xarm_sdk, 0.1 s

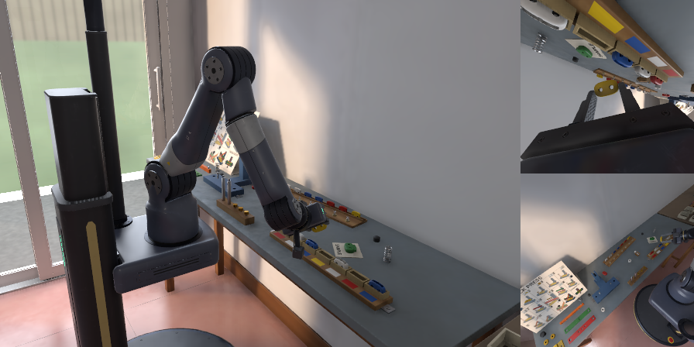R 369 -261 97, 80 36 -48, -59 64 -50, 43. Base. Camera -295 -988 570, 52 79 -32, 84 -54 2
arm.set_servo_cartesian([369.2, -261.1, 96.9, -134.2, 46.2, -100.6])
arm.set_gripper_position(330)
base.move(0.0, 0.0, 0.0)

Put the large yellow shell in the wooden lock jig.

arm.set_servo_cartesian([362.4, -286.4, 91.5, -145.6, 55.1, -125.0])
arm.set_gripper_position(307)
base.move(0.0, -0.1, 0.0)
